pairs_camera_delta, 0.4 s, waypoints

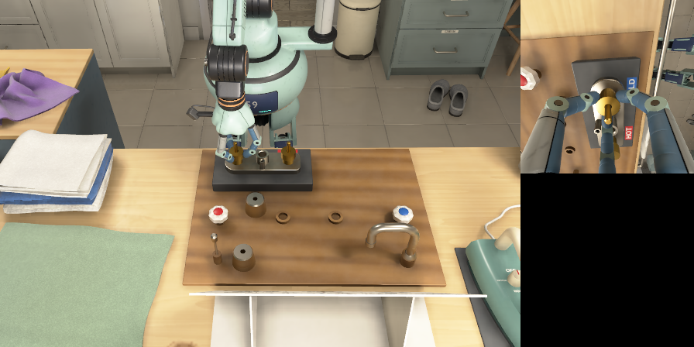R -58 -51 1135, 2 68 74, 57 -61 55, 30, tips 0 -21 146, 21 11 146, -20 12 146. Base. Camera 1738, -3 -68 -73

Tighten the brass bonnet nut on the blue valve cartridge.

position x=+0 y=+0 z=+0 rotation rx=+0.8 ry=+34.5 rz=+37.2 grip=-15 thumb thumb_x=+0 thumb_y=+16 thumb_z=-7 index index_x=-21 index_y=-11 index_z=-11 middle middle_x=+19 middle_y=-11 middle_z=-10 | base forward=+0 left=+0 turn_left=+0.0
